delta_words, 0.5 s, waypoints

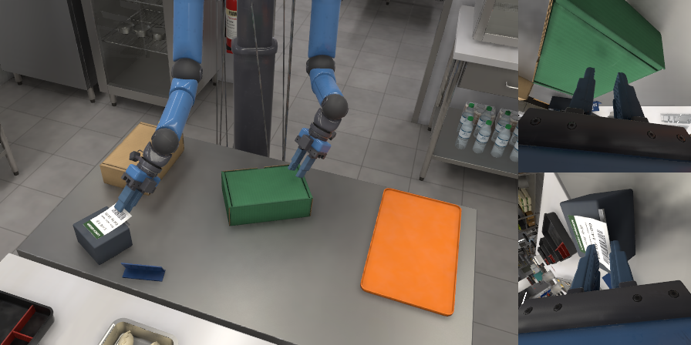R -355 1015 1000, -52 68 -51, 49 73 47, 19. L 145 985 1146, -44 85 -28, 59 3 -81, 28. Base. Camera 1111, 2 66 75, 100 -3 0

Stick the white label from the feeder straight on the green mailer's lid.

R right 1 cw 1 close 6 L right 0 B500500500
